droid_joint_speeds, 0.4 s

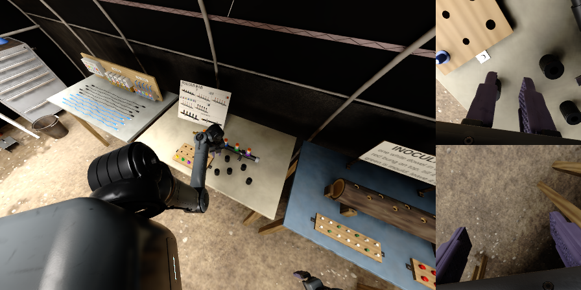R joints 7 -2 -10 92 -2 -99 12, 469 -163 925, 0 0 -100, 0 100 0, 94. L joints 15 -5 70 100 -59 -109 -99, 306 527 946, 0 0 -100, 100 5 0, 28. Torso joints 596. Base. Head 73 55. Camera 181 69 1719, 16 55 -82, 96 -29 0

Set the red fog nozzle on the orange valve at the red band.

[0.00, 0.00, 0.00, 0.00, 0.00, 0.00, 0.00, 0.00, -0.07, -0.14, 0.62, 0.18, -0.29, 0.14, -0.72, 0.70, -0.001, 0.000, 0.000, 0.000, 0.00, 0.00]
